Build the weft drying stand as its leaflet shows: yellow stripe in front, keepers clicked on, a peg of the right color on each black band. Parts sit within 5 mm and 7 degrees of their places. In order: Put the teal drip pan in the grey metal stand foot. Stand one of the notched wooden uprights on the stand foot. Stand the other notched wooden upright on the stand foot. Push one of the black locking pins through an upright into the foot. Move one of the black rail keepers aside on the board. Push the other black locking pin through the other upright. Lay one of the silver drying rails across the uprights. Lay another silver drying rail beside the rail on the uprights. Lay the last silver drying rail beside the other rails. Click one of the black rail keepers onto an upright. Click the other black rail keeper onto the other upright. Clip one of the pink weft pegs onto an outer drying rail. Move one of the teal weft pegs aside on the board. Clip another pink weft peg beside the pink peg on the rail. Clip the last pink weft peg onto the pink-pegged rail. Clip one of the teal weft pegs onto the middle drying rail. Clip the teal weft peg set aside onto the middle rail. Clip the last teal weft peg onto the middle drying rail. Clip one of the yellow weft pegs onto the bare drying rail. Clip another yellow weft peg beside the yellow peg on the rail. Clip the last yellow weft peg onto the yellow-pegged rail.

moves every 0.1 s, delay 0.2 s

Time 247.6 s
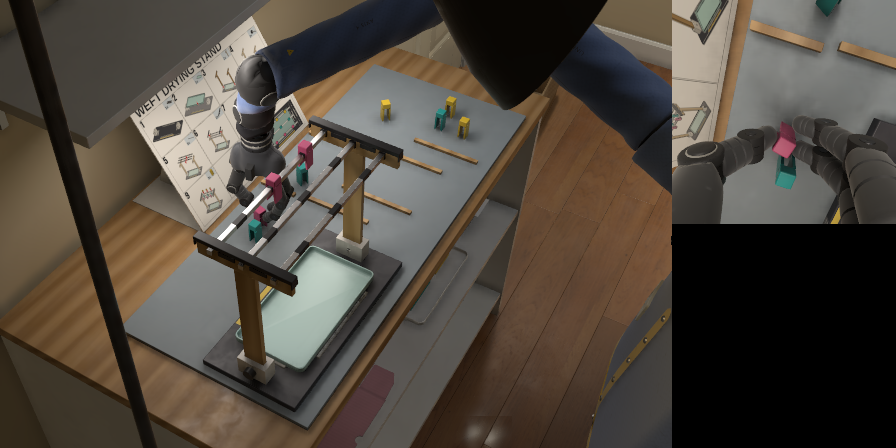C546 R461818567498600503595503469014t500482677i515517678m485520678e565695582

Ri500495500
Ri500495500
Ri500495500
Rt500502499i500499499m500498499
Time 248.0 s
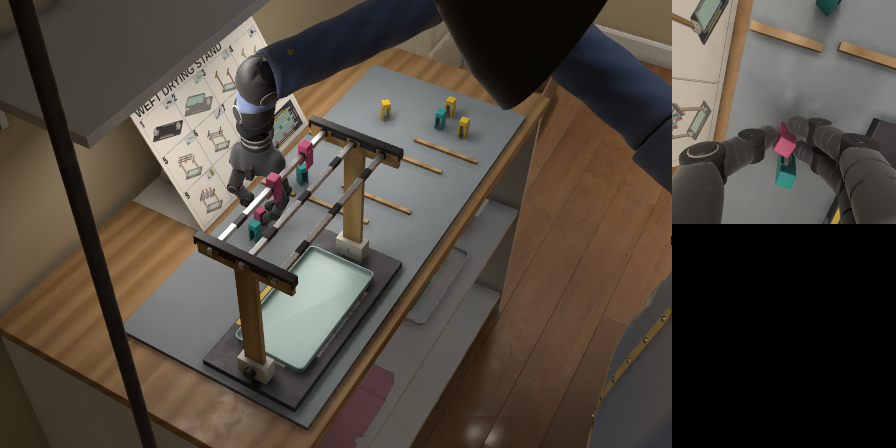C546 R461818567498600503595503469012t500481677i515512678m485520678e565695582

Rt500506498i500498499m500496499
Rt500509497i500497498m500494498
Ri500496498m500493498
hold
